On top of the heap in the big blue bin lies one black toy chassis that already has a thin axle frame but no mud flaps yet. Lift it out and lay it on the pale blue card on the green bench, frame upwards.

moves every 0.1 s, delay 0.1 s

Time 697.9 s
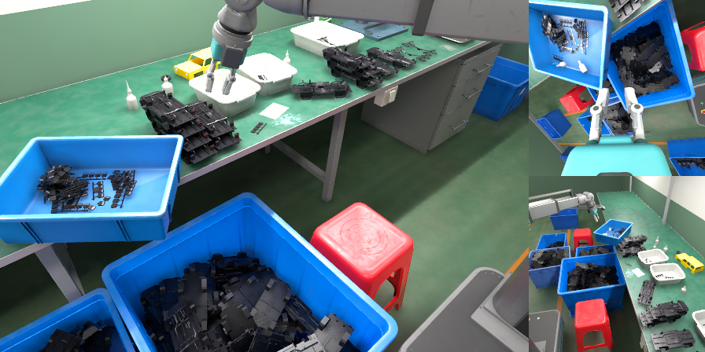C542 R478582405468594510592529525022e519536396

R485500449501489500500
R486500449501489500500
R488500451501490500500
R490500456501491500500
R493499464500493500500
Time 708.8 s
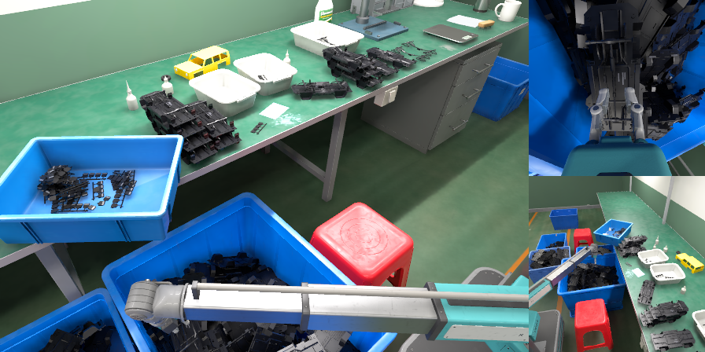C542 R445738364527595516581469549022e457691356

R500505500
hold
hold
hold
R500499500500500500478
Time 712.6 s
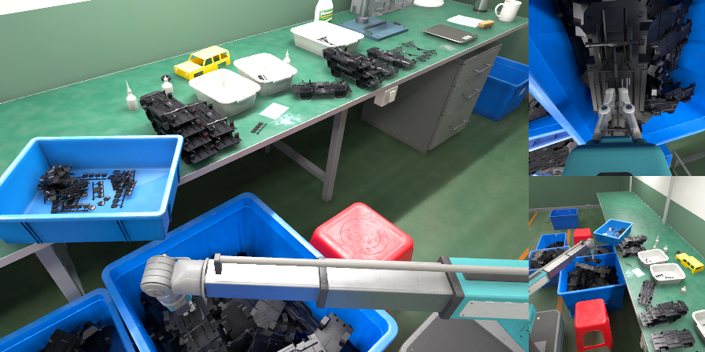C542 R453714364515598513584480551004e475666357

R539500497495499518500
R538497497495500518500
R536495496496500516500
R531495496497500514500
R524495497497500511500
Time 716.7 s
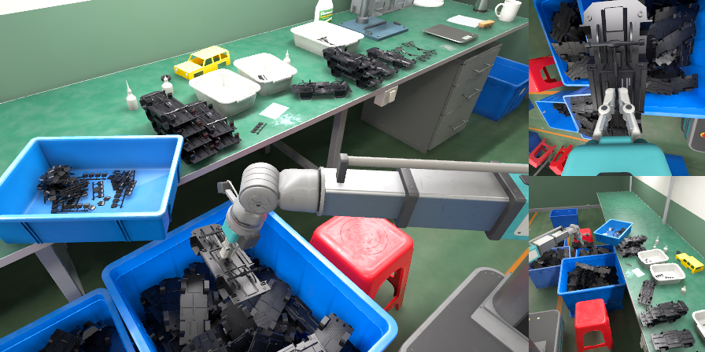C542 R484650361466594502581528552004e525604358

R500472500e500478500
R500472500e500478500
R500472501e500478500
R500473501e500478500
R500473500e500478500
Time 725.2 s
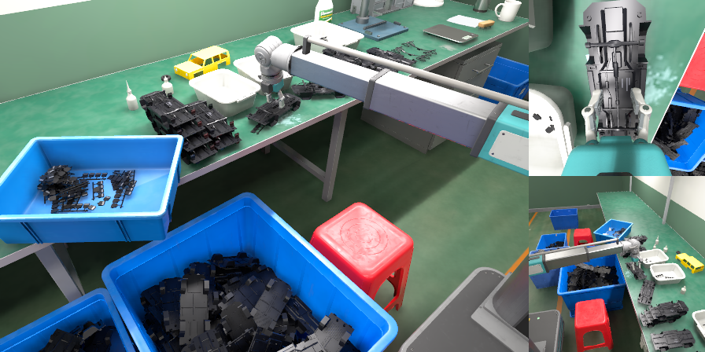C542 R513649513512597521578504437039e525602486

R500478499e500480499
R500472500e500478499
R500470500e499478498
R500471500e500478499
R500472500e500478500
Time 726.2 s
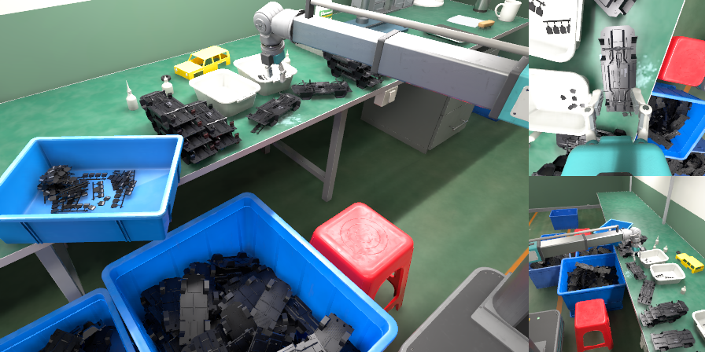C542 R513625513513597522578504437039e525579486

hold
hold
hold
hold
hold
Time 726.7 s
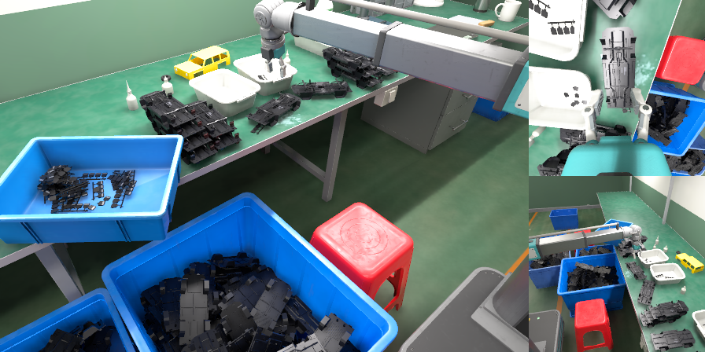C542 R513622513512597521578504437039e525574486

hold
hold
hold
hold
hold
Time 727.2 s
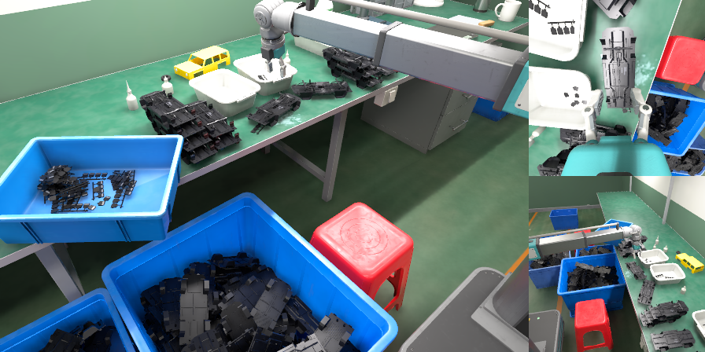C542 R513622513512597521578504437039e525574486

done
